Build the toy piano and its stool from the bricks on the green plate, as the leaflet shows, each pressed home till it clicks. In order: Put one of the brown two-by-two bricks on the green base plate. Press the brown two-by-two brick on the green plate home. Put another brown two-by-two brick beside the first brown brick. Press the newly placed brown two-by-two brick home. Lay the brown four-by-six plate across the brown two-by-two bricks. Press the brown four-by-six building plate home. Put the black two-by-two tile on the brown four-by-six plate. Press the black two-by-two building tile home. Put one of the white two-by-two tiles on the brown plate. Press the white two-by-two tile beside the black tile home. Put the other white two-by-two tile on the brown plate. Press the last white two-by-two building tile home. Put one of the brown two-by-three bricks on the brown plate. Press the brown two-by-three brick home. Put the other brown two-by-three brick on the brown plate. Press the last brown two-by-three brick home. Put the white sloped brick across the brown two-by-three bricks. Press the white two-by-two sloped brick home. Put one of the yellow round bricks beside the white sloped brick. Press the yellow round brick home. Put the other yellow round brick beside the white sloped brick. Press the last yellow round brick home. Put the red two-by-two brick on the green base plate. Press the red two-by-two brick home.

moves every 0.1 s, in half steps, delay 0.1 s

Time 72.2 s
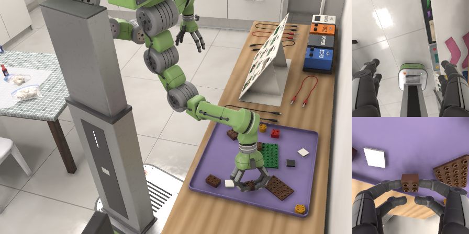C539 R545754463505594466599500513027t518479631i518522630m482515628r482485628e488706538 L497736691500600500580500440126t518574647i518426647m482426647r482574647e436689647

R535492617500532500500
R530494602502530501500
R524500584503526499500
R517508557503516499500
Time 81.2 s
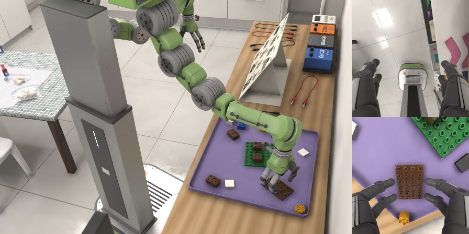C539 R569755466500600500580500560058t518462638i518537638m482537638r482463638e512690517 L497736691500600500580500440126t518574647i518426647m482426647r482574647e436689647

R498528499
R498520499
R497510501
hold
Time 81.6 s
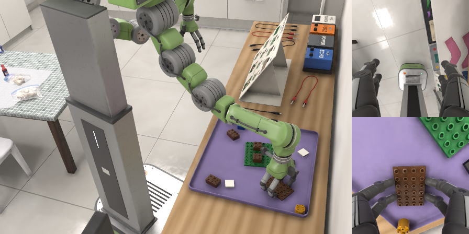C539 R569760465500600500580500560059t518462638i518537638m482538638r482462637e512691517 L497736691500600500580500440126t518574647i518426647m482426647r482574647e436689647

Rr500500501
Rt500501499m500497496r500501500
Rm500495493
Rt500501500m500497498
Rt500504500i500495499m500497502r500506499
Rt500506499i500492499m500495503r500508499
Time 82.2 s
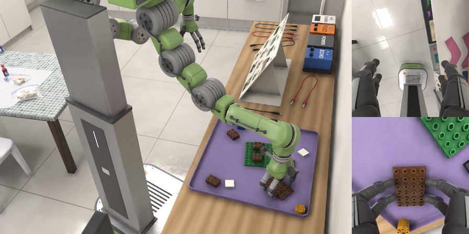C539 R569760465500600500580500560059t518462637i518537638m482534633r482462637e512691517 L497736691500600500580500440126t518574647i518426647m482426647r482574647e436689647

Rt500506499
Ri500494499m500494500r500507499
Rt500505499m500494499
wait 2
R497502501
R497494501
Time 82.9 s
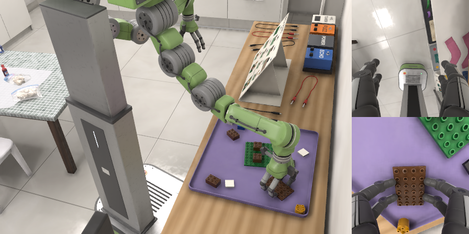C539 R569760465501600500580500560055t518464637i518535637m482534635r482464637e512691517 L497736691500600500580500440126t518574647i518426647m482426647r482574647e436689647

R496474502
R494454506500502500500i500495498r500506498
R489446531500516500500t500504498i500494497r500507497
R480452560502534501500
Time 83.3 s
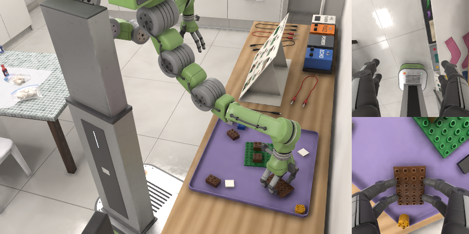C539 R569755466500600500581500559051t518466637i518534637m482532635r482466637e511691518 L497736691500600500580500440126t518574647i518426647m482426647r482574647e436689647

R473470588502550501500i500493498
R469486605500560500500i500491498m500494499r500508498
R467496613502564501500t500504499
R468498611502564501500
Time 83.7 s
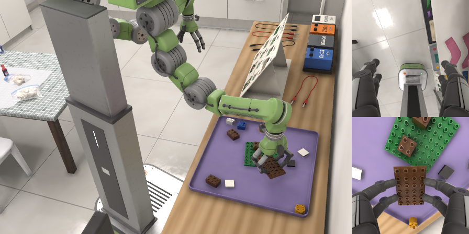C539 R564748483501600499596500529052t518466636i518534637m482532635r482466636e503698530 L497736691500600500580500440126t518574647i518426647m482426647r482574647e436689647

R473502596502554501500
R478506575502542501500
R483512551502530501500
R490516529503516499500
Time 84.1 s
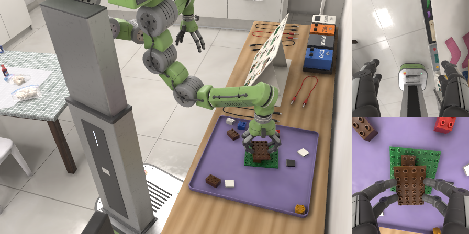C539 R558748504500600499599500489052t518466636i518534637m482532635r482466636e493704542 L497736691500600500580500440126t518574647i518426647m482426647r482574647e436689647

R496512511503508499500
hold
R498498499
R496498500
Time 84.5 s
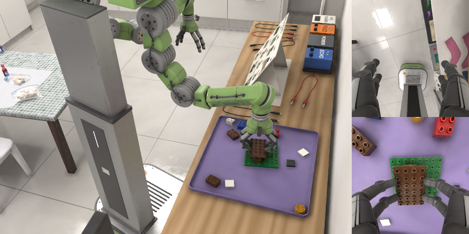C539 R558751508500600500598500481052t518466636i518534637m482532635r482466636e491705543 L497736691500600500580500440126t518574647i518426647m482426647r482574647e436689646

hold
hold
hold
R497500498
R497504498
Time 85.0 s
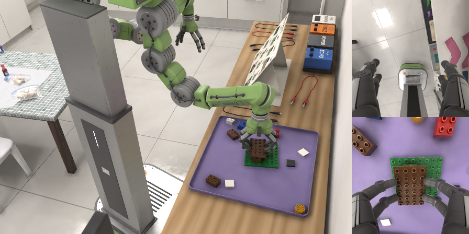C539 R557751508500600500598500481052t518466636i518534637m482532635r482466636e491705543 L497736691500600500580500440126t518574647i518426647m482426647r482574647e436689647

hold
R497502501
R497502501
hold
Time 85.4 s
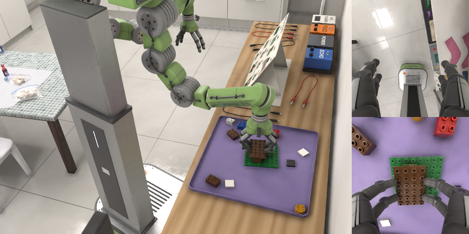C539 R557752508500600500598500481052t518466636i518534637m482532635r482466636e491705544 L497736691500600500580500440126t518574647i518426647m482426647r482574647e436689647

R498502499
hold
Rt500502500i500495498m500498500r500505499
R496500500500498500500
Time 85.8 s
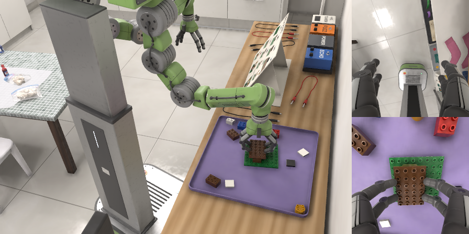C539 R557752508500600500598500481052t518466636i518534637m482532635r482466636e491705543 L497736691500600500580500440126t518574647i518426647m482426647r482574647e436689647

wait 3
Rt500501500i500497499m500499500r500502499
R498498499t500499500i500499500m500499500r500499500
Rt500499502i500501502m500501502r500499502
R497496501i500502503m500502503r500498503
R497492501t500498504i500503505m500503505r500497505
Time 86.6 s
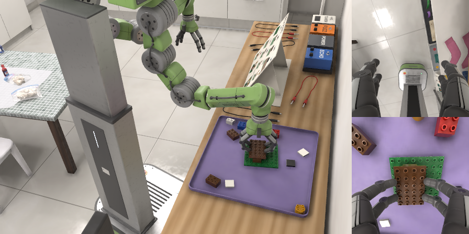C539 R557752508500600500598500482052t518466637i518534637m482532635r482466637e491705544 L497736691500600500580500440126t518574647i518426647m482426647r482574647e436689647

R499488502t500496505i500503505m500503505r500497505
R499484502t500496505i500502503m500504505
R499484502t500500501i500499496m500500496r500501496
Rt500508493i500493488m500494489r500507488
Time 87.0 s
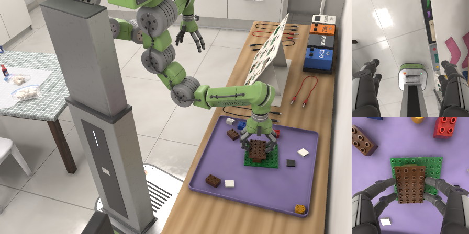C539 R557750508500600500598500482060t519462642i518538642m482536641r482462642e491705544 L497736691500600500580500440126t518574647i518426647m482426647r482574647e436689647

R498498499t500513488i500490489m500491490r500509489
R498502499t500509490i500490493m500491494r500510493
R498502499i500490497m500491498r500510497
R498502499t500500498i500489499m500489499r500511499
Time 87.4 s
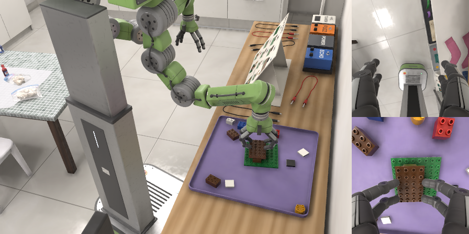C539 R557749508500600500598500482040t519473632i518529631m482529631r482471631e491705543 L497736691500600500580500440126t518574647i518426647m482426647r482574647e436689647

R498502499t500501499i500489500m500489500r500511500
R496502500t500504499i500495500m500495500r500505500
R496502500t500509500i500495500m500495500r500505500
Rt500501500i500498499m500498499r500501499
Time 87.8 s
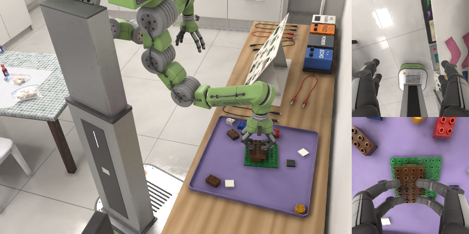C539 R557750508500600500598500482027t519475630i518518631m482517631r482482631e491705543 L497736691500600500580500440126t518574647i518426647m482426647r482574647e436689647

R498500499t500501499i500494498m500494498r500505498
R498502499t500502500i500499500m500499500r500501500
Rt500506501r500501501
R497502501t500506501
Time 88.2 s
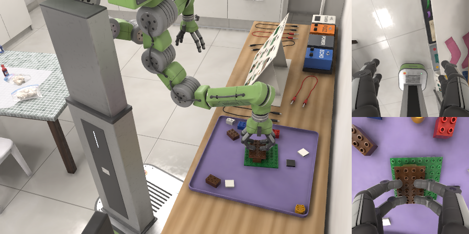C539 R557751508500600500598500482019t519478630i518514630m482514630r482485629e491705543 L497736691500600500580500440126t518574647i518426647m482426647r482574647e436689647

R497502501t500502499i500498499m500498499r500502499
R497502501t500503498i500495498m500495498r500506498
R498504499t500501500i500501500m500501500r500499500
R497508501i500502501m500502501r500498501
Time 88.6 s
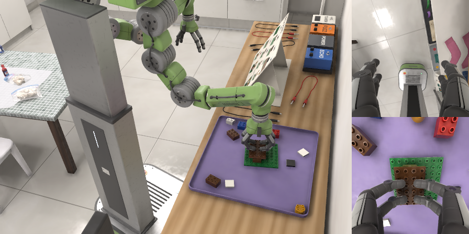C539 R557752508500600500598500482013t519484630i518513630m482513630r482487630e491705544 L497736691500600500580500440126t518574647i518426647m482426647r482574647e436689647

R496514500
R496518500
R496526500
R496534500
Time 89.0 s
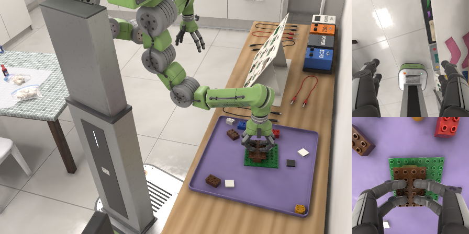C539 R557753508501600500598499482012t519485629i518514629m482514629r482486629e491706544 L497736692500600500580500440126t518574647i518426647m482426647r482574647e436689647

R496538500t500499502i500501502m500502502
R493536500t500499503i500502503r500498503
R493536500t500499503i500500502m500500502r500500502
R496538500t500501501i500496500m500496500r500503500
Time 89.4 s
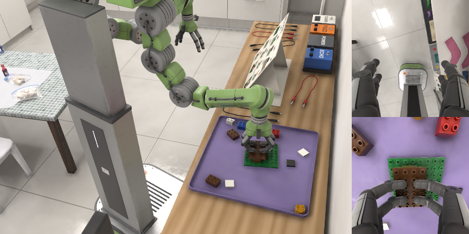C539 R557754508502600499598498482012t519486628i518514628m482514628r482486628e491706544 L496736692500600500580500440126t518574647i518426647m482426647r482574647e436689647

Rt500503501i500494499m500494499r500505500
R493538500r500504500
hold
hold
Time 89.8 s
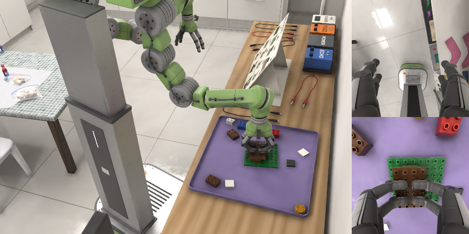C539 R557755508502600500598498482005t518488626i518510626m482509626r482489626e491706544 L496736692500600500580500440126t518574647i518426647m482426647r482574647e436689647

Rt500500503i500501502m500501502r500500502
R497532501t500498504i500503503m500503503r500499503
R498520499i500504504m500504504r500498504
R498506499r500497504
